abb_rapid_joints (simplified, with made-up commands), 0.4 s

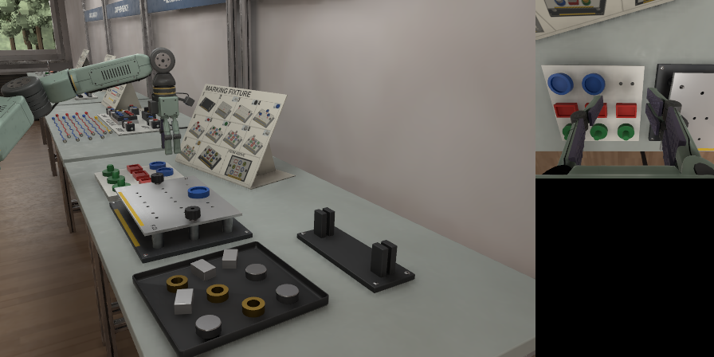R joints -60 107 80 80 74 103 -13, 760 175 985, 0 -1 -100, -17 -99 1, 68. Torso joints 614. Base. Camera 179 -1015 1305, 59 74 -31, 78 -63 0
MoveAbsJ [-60.4,107.0,79.7,80.2,74.3,102.6,-13.1], v10, fine, tool0;
g_MoveTo 68.3;
Set_torso [614.2];
Set_base [0.0,0.0,0.0];

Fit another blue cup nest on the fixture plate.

MoveAbsJ [-61.2,104.6,82.7,71.0,78.4,101.4,-2.0], v300, fine, tool0;
Set_base [0.1,-0.2,0.0];
